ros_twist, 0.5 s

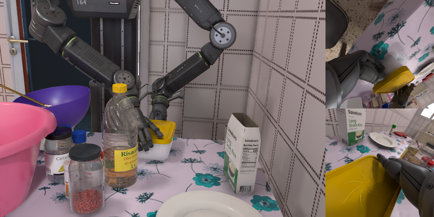R 418 225 818, -9 35 -93, 97 26 0, 0, tips 54 80 67, 19 74 89, 4 71 93, -11 66 89, -27 58 76. L 287 241 823, 100 -4 5, -5 0 100, 8, tips 13 -30 104, 20 -50 105, 5 -50 105, -8 -34 56, -18 -33 50. Camera 1246 327 1194, -95 -7 -30, -9 100 3

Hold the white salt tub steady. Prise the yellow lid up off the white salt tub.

right_twist: {linear: {x: 0.000, y: 0.000, z: 0.000}, angular: {x: 0.00, y: 0.00, z: 0.00}}
right_gripper: {position: 0.000}
right_thumb: {thumb_x: 0.000, thumb_y: 0.000, thumb_z: 0.000}
right_index: {index_x: -0.001, index_y: -0.011, index_z: -0.005}
right_middle: {middle_x: 0.000, middle_y: 0.000, middle_z: 0.000}
right_ring: {ring_x: 0.001, ring_y: 0.002, ring_z: -0.001}
right_little: {little_x: 0.000, little_y: 0.000, little_z: 0.000}
left_twist: {linear: {x: -0.001, y: 0.000, z: 0.003}, angular: {x: 0.00, y: 0.00, z: 0.00}}
left_gripper: {position: 0.038}
left_thumb: {thumb_x: -0.002, thumb_y: 0.016, thumb_z: -0.002}
left_index: {index_x: 0.002, index_y: -0.015, index_z: 0.000}
left_middle: {middle_x: 0.000, middle_y: -0.014, middle_z: 0.000}
left_ring: {ring_x: 0.000, ring_y: 0.000, ring_z: 0.000}
left_little: {little_x: 0.000, little_y: 0.000, little_z: 0.000}
